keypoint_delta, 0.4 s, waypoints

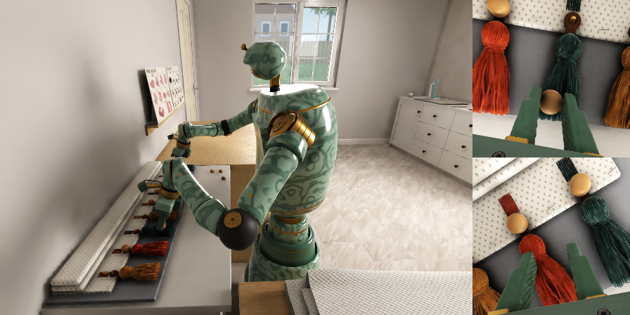R -312 503 1130, -33 94 10, 28 0 96, 34. L -256 501 658, -33 94 2, 4 -1 100, 23. Base. Camera 1350, 0 37 93, 100 1 0

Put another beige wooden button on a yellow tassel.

R593500518502500560556500524 L458500402496500472500500517
